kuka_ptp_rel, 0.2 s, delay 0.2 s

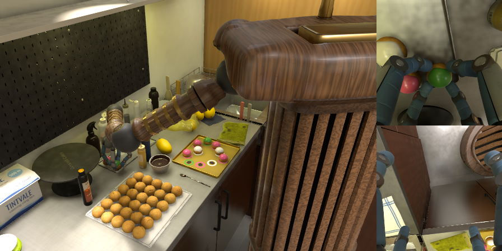R joints 89 69 -103 138 66 -98 -37, 426 -359 230, 0 0 -100, 4 100 0, 195, tips 0 -110 179, 109 0 179, 0 109 179, -109 0 179. L joints 89 58 -96 78 54 -85 75, 493 724 30, -11 9 -99, -16 -98 -7, 42, tips 0 31 178, 31 0 178, 0 -31 178, -31 0 178. Torso joints 520. Base. Camera -861 521 1035, 85 -11 -51, -13 -99 0

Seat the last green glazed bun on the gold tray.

L: PTP_REL {A1 1.40, A2 1.20, A3 1.16, A4 3.89, A5 0.74, A6 -3.11, A7 0.70}
L: GRIP(26.8)
